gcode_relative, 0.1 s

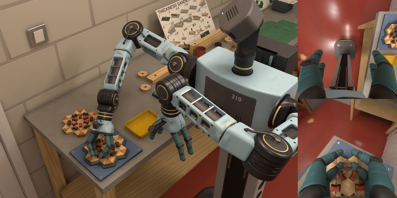R 445 -337 58, 58 33 -74, 50 -87 0, 17, tips 19 -17 131, 19 16 131, -19 17 131, -19 -17 131. L 345 -51 245, 0 0 -100, 0 -100 0, 112, tips 19 66 131, 19 -66 131, -19 -66 131, -19 66 131. Base. Camera 895 444 1001, -54 -58 -61, -71 70 -3

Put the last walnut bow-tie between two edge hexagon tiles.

T1 M100 (ring) 0.0 1.0 -0.2
